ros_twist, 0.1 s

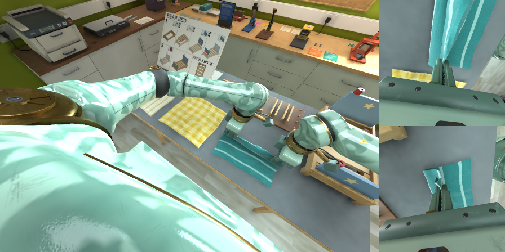R 426 -106 68, 0 0 -100, -100 2 0, 3. L 427 73 63, -2 0 -100, -100 0 2, 2. Base. Head 37 56. Camera 97 43 544, 44 34 -83, 60 -80 0

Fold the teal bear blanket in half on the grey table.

right_twist: {linear: {x: -0.050, y: 0.000, z: -0.062}, angular: {x: 0.00, y: 0.00, z: 0.00}}
right_gripper: {position: 0.003}
left_twist: {linear: {x: -0.038, y: 0.002, z: -0.049}, angular: {x: 0.00, y: 0.00, z: 0.00}}
left_gripper: {position: 0.003}
cmd_vel: {linear: {x: 0.000, y: 0.000}, angular: {z: 0.00}}
head: {pan: 0.00, tilt: 0.00}
